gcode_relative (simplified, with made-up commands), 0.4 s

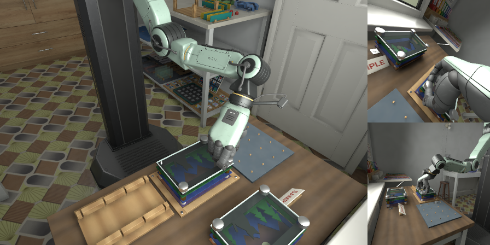R 730 -9 790, 0 0 -100, 31 -95 0, 9, tips 20 37 129, 26 75 132, 8 54 84, -13 50 74. Base. Camera 1057 -388 1304, -65 45 -61, 57 83 1

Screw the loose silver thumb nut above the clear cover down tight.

G91 G1 X0.0 Y0.0 Z0.0 A0.0 B0.0 C0.0 S13.5
M100 (thumb) 0.2 -8.4 2.6
M100 (index) -2.0 10.2 2.5
